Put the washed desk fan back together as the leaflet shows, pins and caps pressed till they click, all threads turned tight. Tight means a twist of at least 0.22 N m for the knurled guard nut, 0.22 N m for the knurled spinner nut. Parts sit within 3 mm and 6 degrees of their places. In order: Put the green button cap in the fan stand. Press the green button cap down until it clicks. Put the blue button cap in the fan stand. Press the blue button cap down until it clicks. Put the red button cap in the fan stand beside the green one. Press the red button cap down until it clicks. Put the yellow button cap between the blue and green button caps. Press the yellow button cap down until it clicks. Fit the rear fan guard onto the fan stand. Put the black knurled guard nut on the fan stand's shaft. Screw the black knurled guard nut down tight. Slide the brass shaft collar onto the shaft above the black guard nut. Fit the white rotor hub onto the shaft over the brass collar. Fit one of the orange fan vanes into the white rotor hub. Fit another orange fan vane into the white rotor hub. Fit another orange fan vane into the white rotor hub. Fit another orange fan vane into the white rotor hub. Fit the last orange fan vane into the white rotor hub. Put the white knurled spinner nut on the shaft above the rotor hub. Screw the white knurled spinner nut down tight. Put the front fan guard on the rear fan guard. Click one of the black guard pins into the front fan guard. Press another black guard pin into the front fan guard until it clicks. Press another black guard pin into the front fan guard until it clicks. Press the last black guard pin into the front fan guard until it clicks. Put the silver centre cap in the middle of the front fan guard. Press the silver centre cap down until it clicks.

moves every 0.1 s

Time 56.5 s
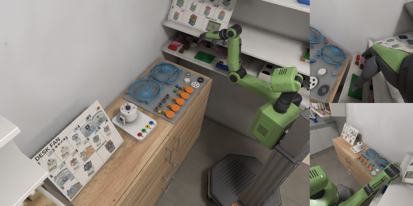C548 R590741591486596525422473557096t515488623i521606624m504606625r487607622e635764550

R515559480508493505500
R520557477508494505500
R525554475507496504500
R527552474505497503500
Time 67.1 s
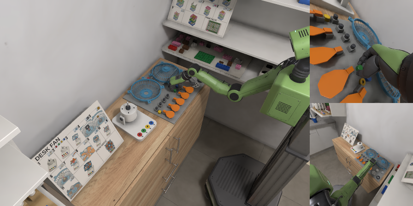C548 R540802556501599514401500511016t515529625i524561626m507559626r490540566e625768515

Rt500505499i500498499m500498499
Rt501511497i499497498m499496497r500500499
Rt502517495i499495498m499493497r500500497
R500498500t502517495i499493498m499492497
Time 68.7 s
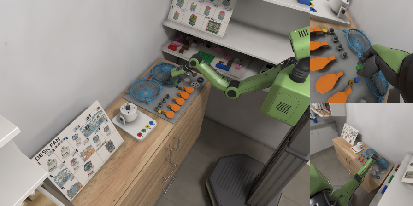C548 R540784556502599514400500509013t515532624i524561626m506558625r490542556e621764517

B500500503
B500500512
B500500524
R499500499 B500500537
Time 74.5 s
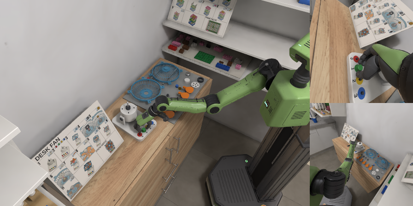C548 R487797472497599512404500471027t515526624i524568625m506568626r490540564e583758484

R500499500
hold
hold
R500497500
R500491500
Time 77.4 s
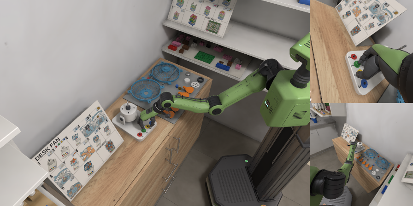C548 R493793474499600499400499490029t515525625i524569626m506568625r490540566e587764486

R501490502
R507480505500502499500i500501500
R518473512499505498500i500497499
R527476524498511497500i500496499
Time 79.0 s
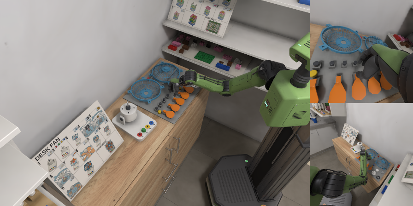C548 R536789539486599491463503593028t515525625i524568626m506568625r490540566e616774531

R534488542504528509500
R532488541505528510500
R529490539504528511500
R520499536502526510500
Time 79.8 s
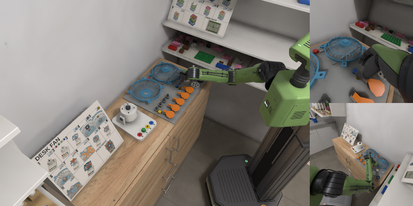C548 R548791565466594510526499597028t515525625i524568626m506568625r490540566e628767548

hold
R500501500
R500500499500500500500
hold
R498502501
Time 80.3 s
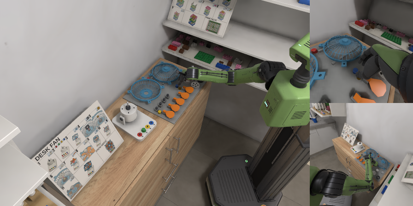C548 R548792566467594509527500596028t515525625i524568626m506568625r490540566e627768547

R494505504500498500500
R492510505500497500500
R494513505500496500500
R496515503500496500500
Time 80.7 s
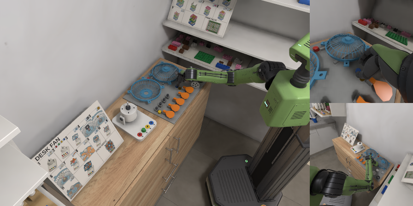C548 R545797568467594508522500598028t515525625i524568626m506568625r490540566e627768547

R499515501500496500500
R500515500500496500500
R500513500500496500500
R500508500500497500500
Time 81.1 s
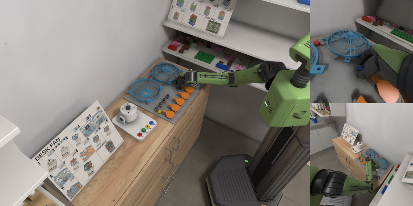C548 R545802568466594506517500599028t515525625i524568626m506568625r490540566e630769546

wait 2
Rm500500501
hold
Rt500506500i500493500m500497501
Rm500496501
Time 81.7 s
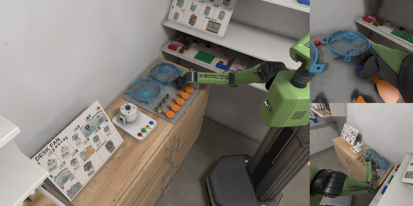C548 R545802568466594506516500599023t515528625i524565626m507567625r490540566e630769546

Rt500506500i499493500
Rt500506499i499493499m500495500
Rt500501499i500497499m500495500
Rm500495500
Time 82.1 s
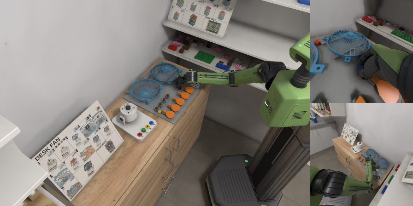C548 R545802568466594506516500599016t515530625i524561626m507562625r490540566e630769546

Rt500502499i500498499m499500500
Rt501509498i499496499m499499499
Rt502514496i499494498m499497498r500500497
Rt502516495i498492497m500495498
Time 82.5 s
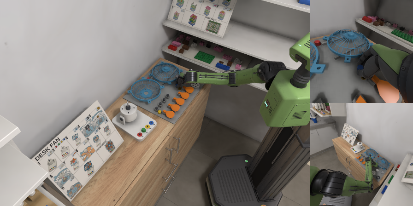C548 R545802568466594506516500599014t515532624i524560625m506562624r490540564e630769546

R500498500500501500500t502515496i498491497r500500497
R500491500500503500500t502514496r500500497
R498480498500505500500t502511497i499492498
R496470494499505499500t501509498i499493498m500496499r500500497
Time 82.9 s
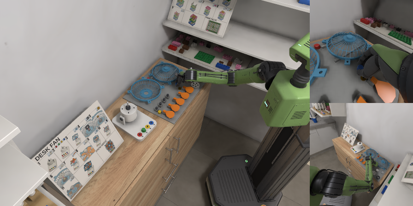C548 R544797567467594507520500598014t515532624i524560626m507562624r490540561e628769546

R490469485498500498500r500501497
R483476473495493497500
R477487461494485496500m499497499r500501498
R473497452493478496500
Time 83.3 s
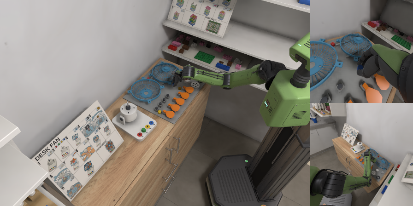C548 R538789557470595498511505599014t514532624i524560625m506562625r490541558e619769541

R471502448494474497500t502511497r500501498
R471503446495472499500
R472501445496472500500
R473497445497473501500
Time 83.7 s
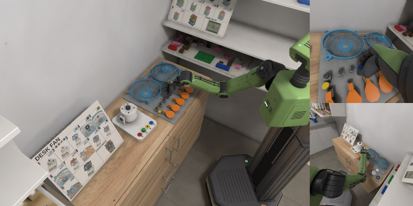C548 R525789532478595479468513594014t514532624i524560626m506562625r490542556e611774527

R473493444498473502500t502510497r500501500
R475491443499473503500
R476488443500473505500
R477486444501473506500t502511497i498493498m500496499
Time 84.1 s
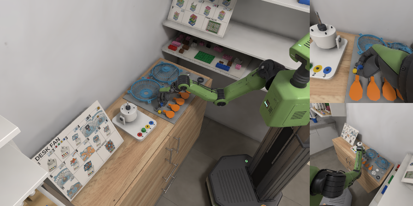C548 R515785508483594471434511574014t514532624i524560626m506562625r490543556e604775513

R476488445502474507500t502510497m500497499
R473495448502476507500t502511497i498492498m500496499
R472507458502481506500t502513496m500495498
R473521472502488505500t502514496i498490497
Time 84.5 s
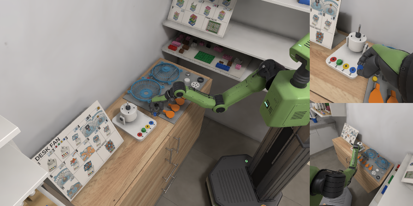C548 R503785489484594470413502550014t515532624i524560626m506561625r490543556e598774499

R479526485501493503500
R489522494
R496513499
R500507501t502512496i499492497m500496498
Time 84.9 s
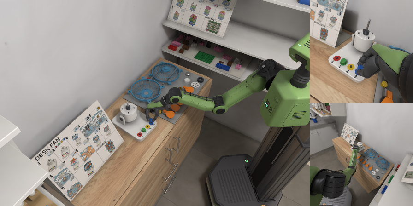C548 R499792486484594470411500546014t514532624i523560626m506561625r490543556e598773496

Rt501510498i499493498m500497499
hold
Rt501510497
R500501500500499500500
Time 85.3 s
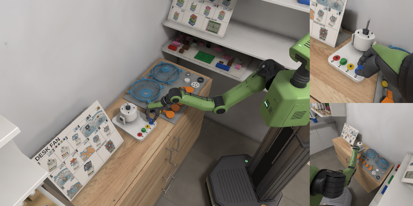C548 R499793486484594470411500546014t514532624i524560626m506561625r490543556e598774496

R500503499501498500500
R501506499502498500500
R501507500
R500506500
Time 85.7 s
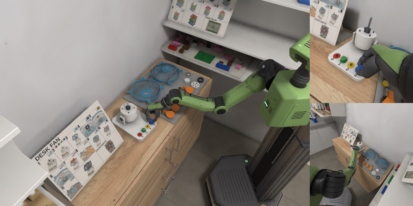C548 R499795486485594471410499544014t514532624i524560626m506561625r490543556e599774496

R500505500500500500500
R500505500
hold
hold
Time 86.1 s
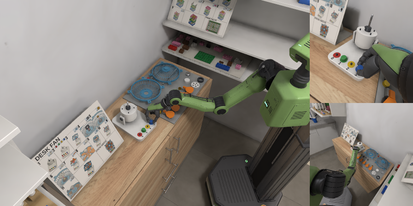C548 R499796486485594471410499544014t514532624i524560626m506561625r490543556e599774496

Rt501508498i499494498m500498499
Rt500503499i500498499m500499499
R500501500t500499500i500501500m500501500
Rt500498500i500502500m500502500
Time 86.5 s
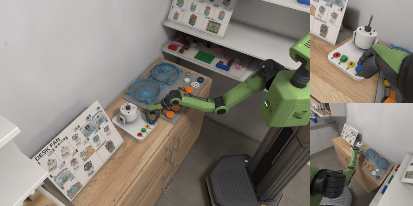C548 R499796486485594471410499544016t514530624i524561626m506562625r490543556e599774496

Rt500497500i499504500m500504500
Rt500496500i500504500m500505500
Rt500496500i500507500r500498504
Rt501498500i500504500r500499505
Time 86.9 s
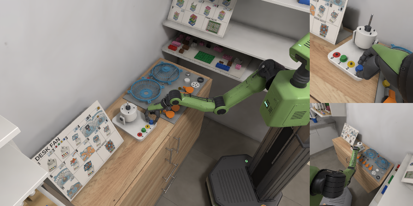C548 R499797486485594471410499544026t514526624i524567626m506567625r490542558e599775496

Rr500499505
Rr500499506
Rm500501500
Rr500499504
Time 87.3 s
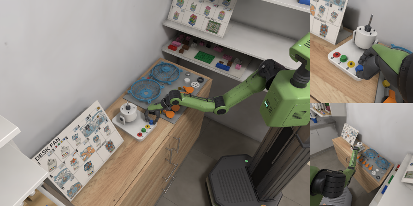C548 R499797486485594471410499544027t515526624i524568626m506567625r490541564e599775496

R500499500
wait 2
R500497500
R500493500501499500500
R502491500506494498500
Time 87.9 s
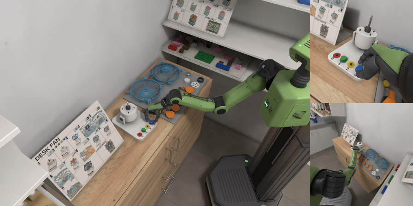C548 R499796486485595471410499544027t515526624i524568626m506568625r490540566e599774496

R505492500511487495500
R509495500514483494500
R512497500515481495500
R509499500515480497500
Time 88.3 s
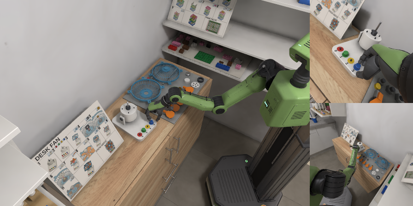C548 R502793487495599485403499526027t515526624i524568626m506568625r490540566e597773495

R504501500514481497500
R500503500509488498500
R500505500i500500499
R501507500
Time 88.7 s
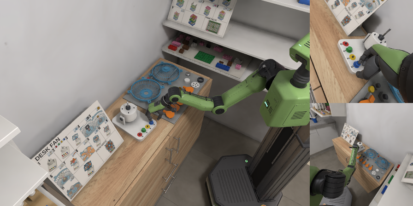C548 R504793487500600500400500504027t515526624i523568626m506568625r490540566e596772494

R502509500
R502511500500500499500
R502513500
R502515500
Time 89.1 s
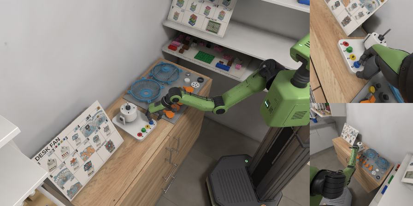C548 R504793487498600500400498503027t515526624i523568624m506568625r490540566e596773494

R502517500i501500501
R503517500i501501502
hold
hold
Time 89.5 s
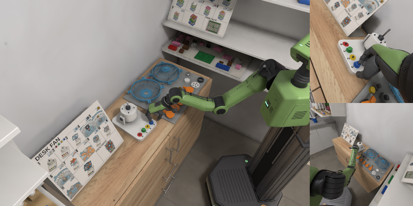C548 R504794487496600500400496504027t515526624i523567625m506568625r490540566e597773494

hold
R503513500
R503508500
R502504500i501501501
R501500499
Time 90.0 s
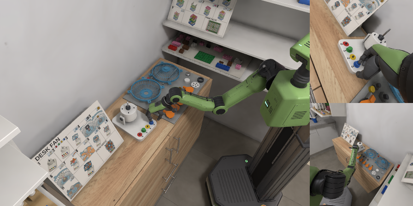C548 R504793487498600500400498504027t515526624i524568626m506568625r490540566e597773494

R501494499
R500487502500501499500
R496477511500504500500
R491471522500507500500i499499499
